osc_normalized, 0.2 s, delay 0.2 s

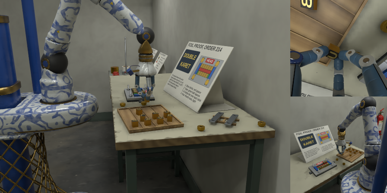R 446 -93 61, -1 0 -100, -10 99 0, 14, tips 0 -29 146, 7 4 146, -7 4 147. Base. Camera 291 -1189 359, 13 96 -26, 99 -14 -2

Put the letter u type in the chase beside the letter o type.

[-0.003, 0.228, 0.025, 0.007, 0.002, 0.407, 0.99, 0.000, 0.000, 0.000, 0.000, 0.000, 0.000, 0.000, 0.000, 0.000, 0.000, 0.000, 0.000]
